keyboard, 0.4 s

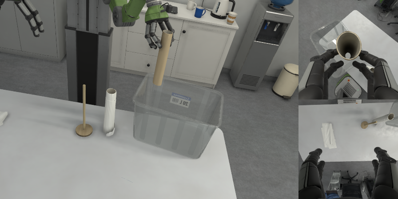R -374 376 792, 0 100 0, 100 0 -8, 126, tips 18 -74 147, 18 74 147, -18 74 147, -18 -74 147. L 119 442 954, 33 84 -43, -79 0 -61, 32, tips 18 24 146, 18 -24 147, -18 -19 145, -18 19 145. Camera 908, 9 60 79, 99 -15 0

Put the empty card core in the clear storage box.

L> d61 f60 w9 q5 x15 thumb 0 0 1 middle 0 -1 1 ring 0 1 1
